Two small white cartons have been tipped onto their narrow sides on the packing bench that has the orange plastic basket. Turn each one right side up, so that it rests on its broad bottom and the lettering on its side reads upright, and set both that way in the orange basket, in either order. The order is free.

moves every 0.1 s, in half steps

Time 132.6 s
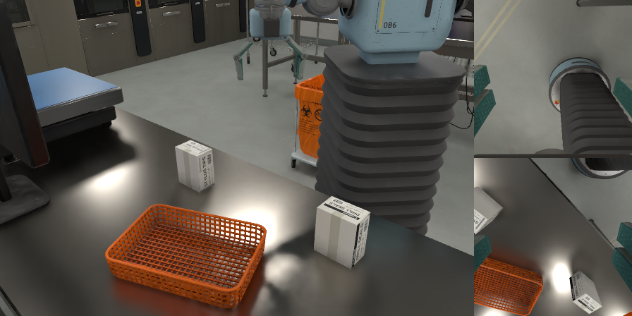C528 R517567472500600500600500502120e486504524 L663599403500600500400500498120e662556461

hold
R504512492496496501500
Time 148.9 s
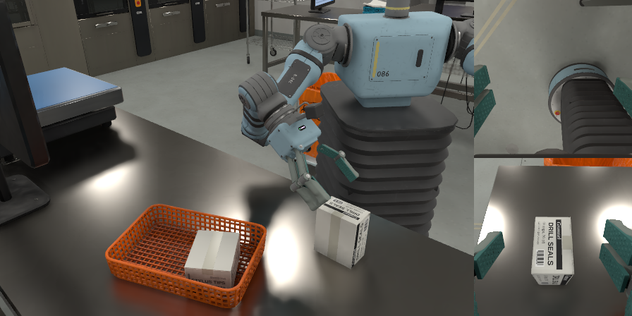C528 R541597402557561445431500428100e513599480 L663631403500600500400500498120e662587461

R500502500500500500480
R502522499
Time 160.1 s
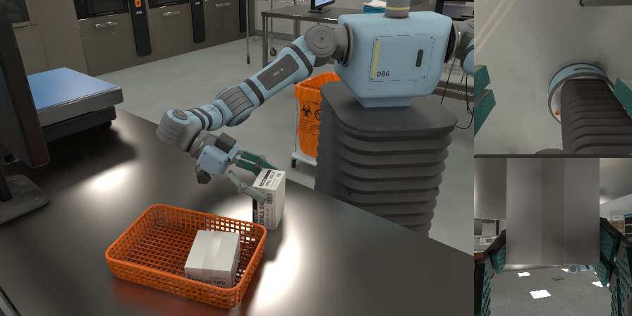C528 R512610428583546469535501594077e495593497 L663631403500600500400500498120e662587461

R496458506492494512500
R492456512488492519500
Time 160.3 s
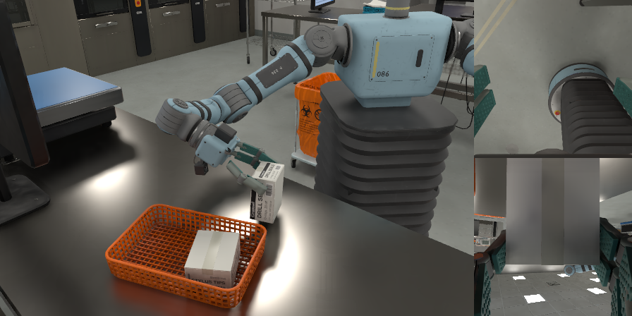C528 R511605429581550469532507594077e494591498 L663631403500600500400500498120e662587461

R489462515483488523500
R486468514482486526500
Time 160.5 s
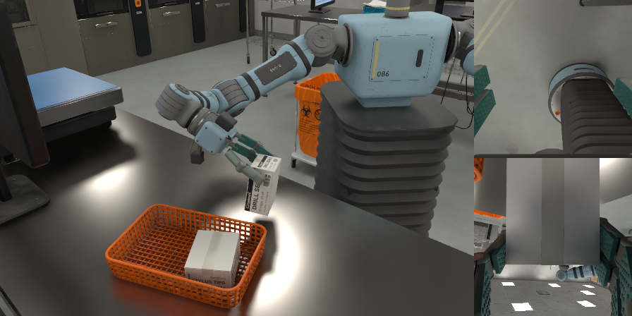C528 R509601431577556469527516595077e492588499 L663631403500600500400500498120e662587461

R485474512480484527500
R486480507480484527500
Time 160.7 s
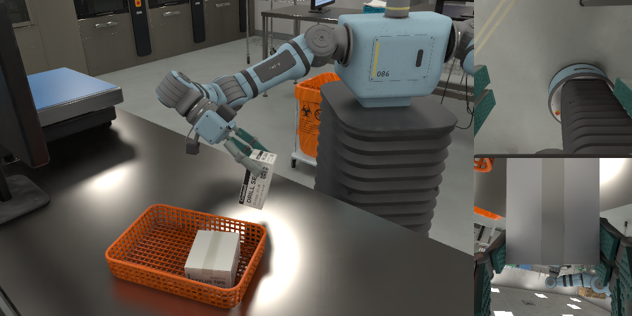C528 R508599432572562469519526595077e491586500 L663631403500600500400500498120e662587461

R485480506479484525500
R485482506479486525500
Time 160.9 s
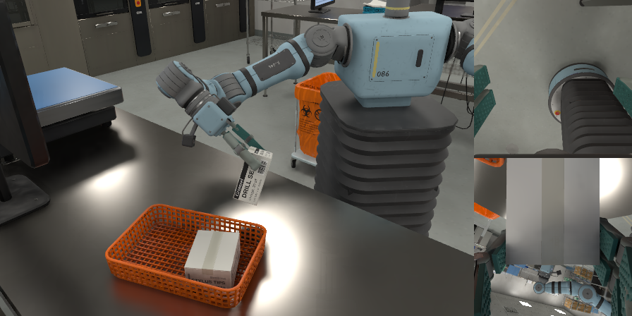C528 R506597432568566468510535593077e490584500 L663631403500600500400500498120e662587461

R486484503479486525500
R485486501480484527500
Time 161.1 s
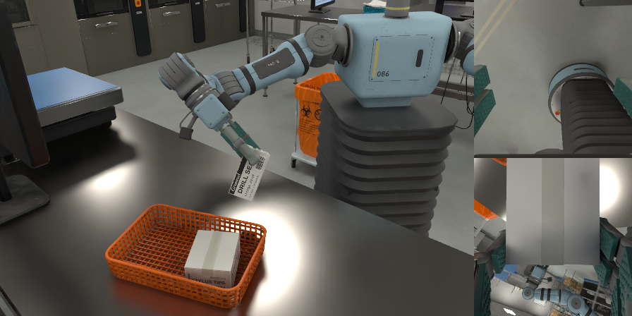C528 R505596432564569467503541591077e489583501 L663631403500600500400500498120e662587461

R484488502480484527500
R483490500479484525500
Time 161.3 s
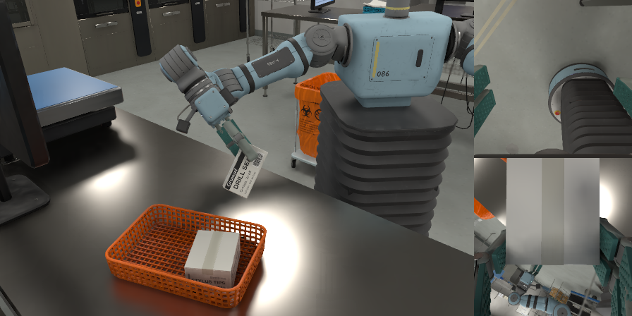C528 R502594433558574464490549587077e489582501 L663631403500600500400500498120e662587461

R484492497481484524500
R482492496482484526500
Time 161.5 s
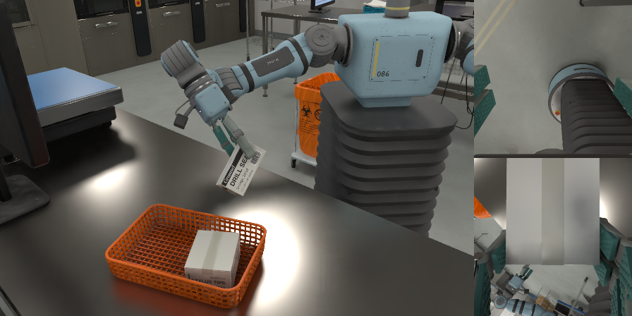C528 R501593432554575463483553583077e488581502 L663631403500600500400500498120e662587461

R481492494482482526500
R480494492482482526500
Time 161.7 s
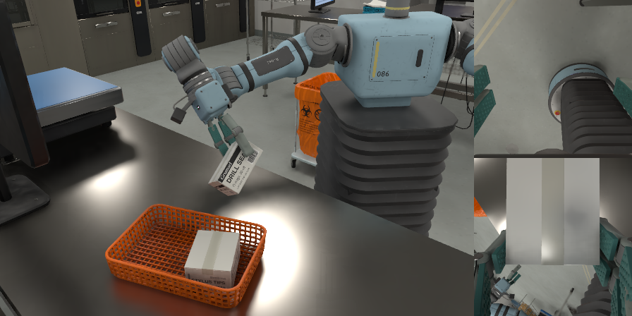C528 R498593431548578461469557576077e488580501 L663631403500600500400500498120e662587461

R478496491483484528500
R475498490485482529500
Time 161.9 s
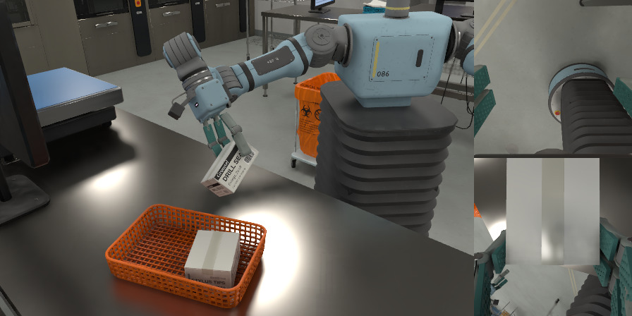C528 R495592430542581459458558570077e488580501 L663631403500600500400500498120e662587461

R477498489485482529500
R476500488485482529500
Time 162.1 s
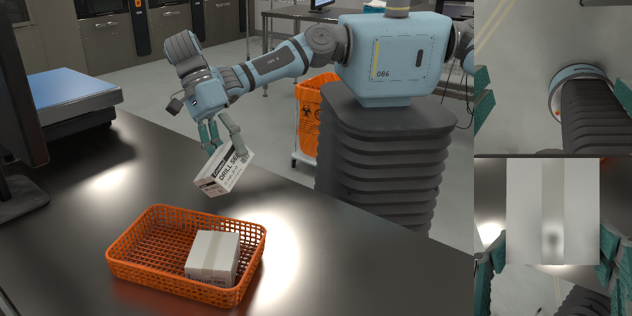C528 R493592429536583457446556563077e489580500 L663631403500600500400500498120e662587461

R474500488487484528500
R472502487488482530500
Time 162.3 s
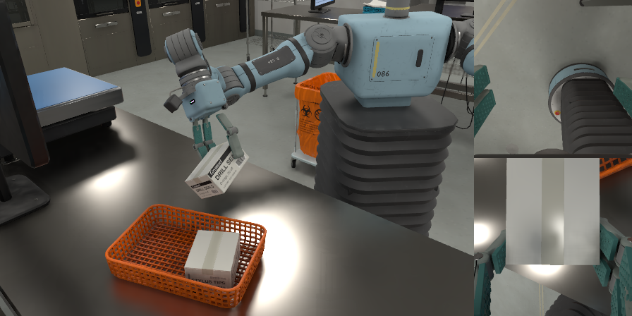C528 R490593428530584455436553556077e489580499 L663631403500600500400500498120e662587461

R469504486490482529500
R468506482492482531500
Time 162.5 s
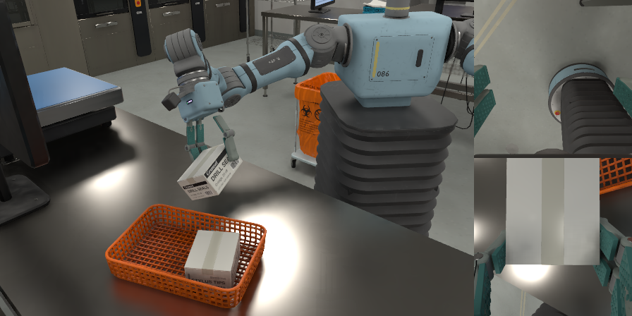C528 R487593426526585455429549551077e490580498 L663631403500600500400500498120e662587461

R466508478493484533500
R464512477493484533500
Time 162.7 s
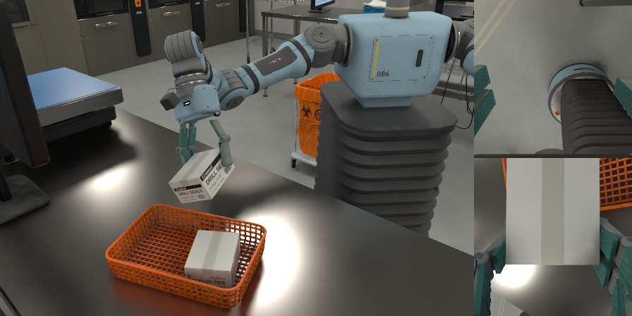C528 R483594424519587454420541544077e491580495 L663631403500600500400500498120e662587461

R462514478495482532500
R460518474497482533500
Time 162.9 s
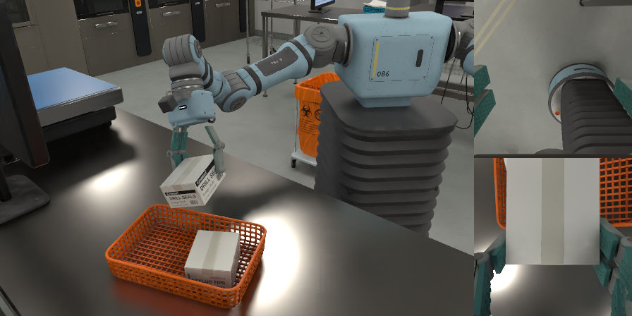C528 R478596421510588453411529535077e493581493 L663631403500600500400500498120e662587461

R459522470500484534500
R458528462500484534500
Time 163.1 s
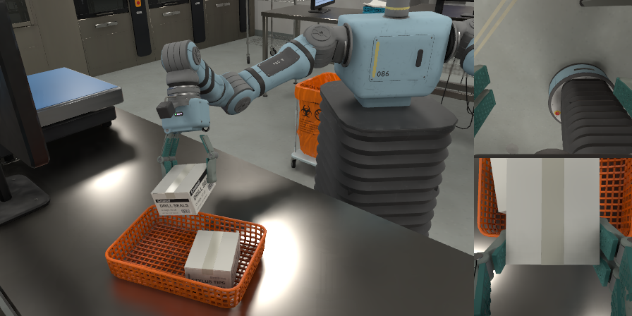C528 R473599417503589454406518529077e495581489 L663631403500600500400500498120e662588461

R459534458502484533500
R467534463502488529500
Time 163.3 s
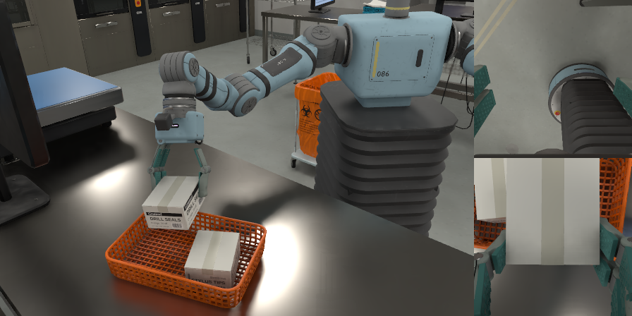C528 R469603413496589455403507523077e498580484 L663631403500600500400500498120e662588461

R477526472501492521500
R488514485500496513500
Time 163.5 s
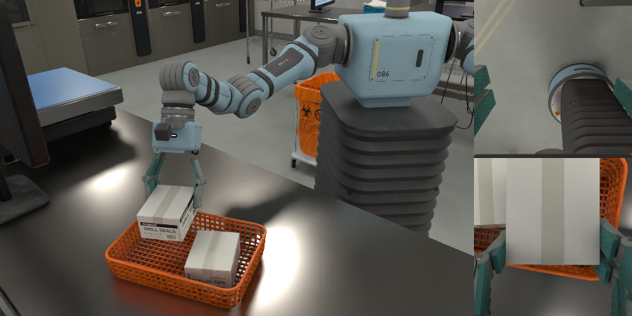C528 R467606410493589456402502520077e500580482 L663631403500600500400500498120e662588461

hold
hold
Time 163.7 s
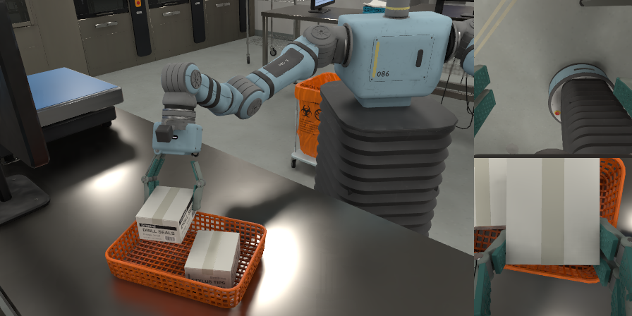C528 R466606410490589456402499520077e501581481 L663631403500600500400500498120e662587461

hold
R501522502497500499500
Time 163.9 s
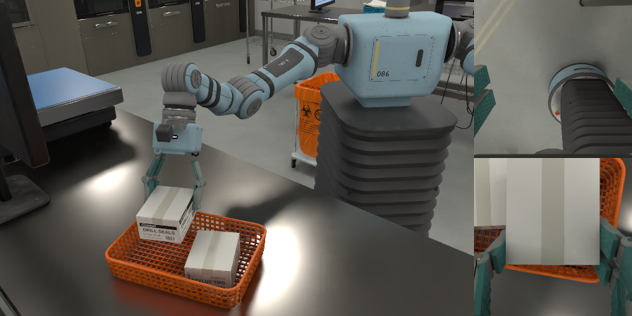C528 R466606410490589456402499520077e501581481 L663631403500600500400500498120e662587461

R501546502
R501558502
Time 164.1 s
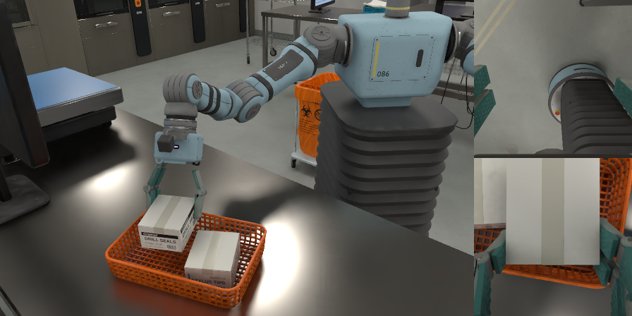C528 R466613410491589455402500520077e500584484 L663631403500600500400500498120e662587461

R501558502499498498500
R501546504
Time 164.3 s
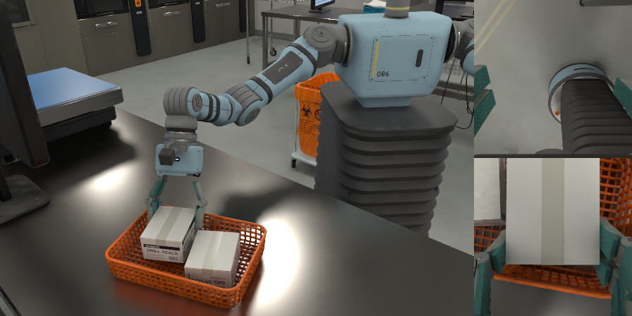C528 R466619410492589455402501519077e500587485 L663631403500600500400500498120e662587461

R501528504497500499500
R501512504
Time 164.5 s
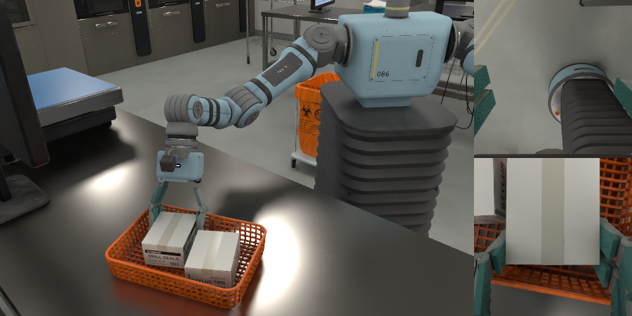C528 R467622410492588454402501519077e500589487 L663631403500600500400500498120e662587461

R501502502500500500513
hold
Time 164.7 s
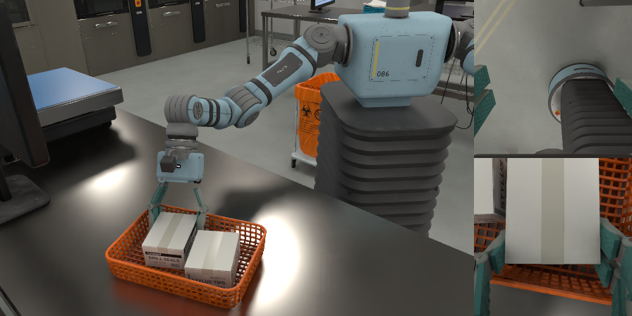C528 R467622411492588454402501519084e500589487 L663631403500600500400500498120e662587461

hold
hold
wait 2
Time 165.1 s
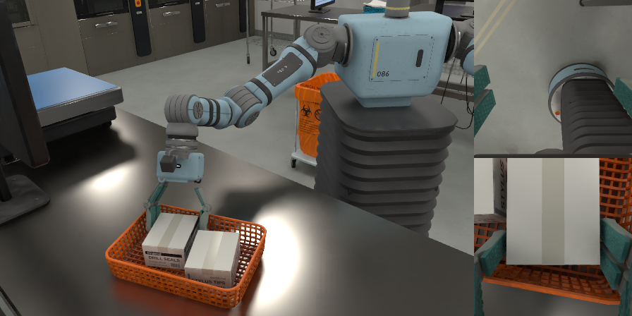C528 R467622411492589454402501519090e500589487 L663631403500600500400500498120e662587461

R502480499
R502454499
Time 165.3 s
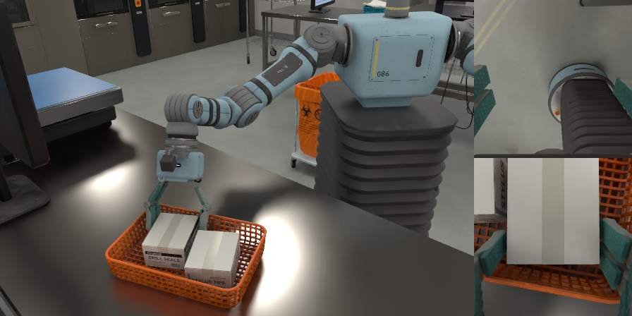C528 R467622411492589454402501519090e500589487 L663631403500600500400500498120e662587461

R501430502
R502412506500500500529
